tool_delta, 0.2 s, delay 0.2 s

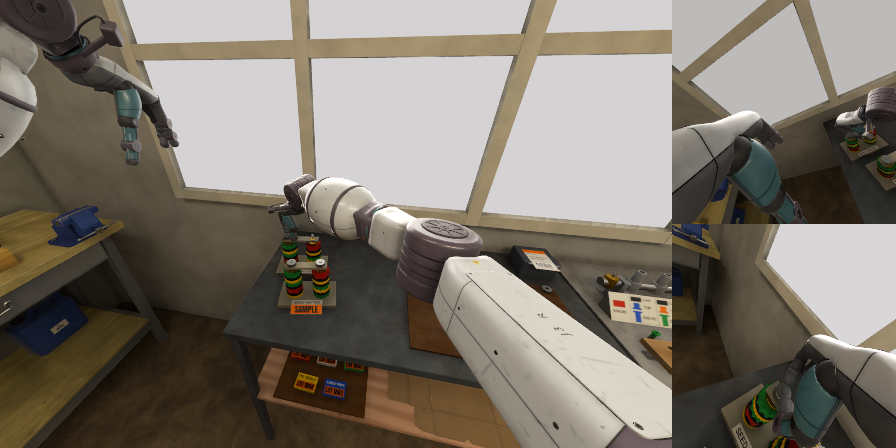R -175 513 762, 0 100 0, -46 0 89, 11, tips 23 36 133, 26 79 135, 9 55 88. L -399 132 541, 0 100 0, 7 0 -100, 119, tips 22 14 152, 30 -130 154, 6 -130 154. Base. Camera 662, 0 52 86, 100 0 0

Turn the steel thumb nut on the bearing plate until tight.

R500500501500500500502t488500500i513500500m500500499 L500500500 B500500500
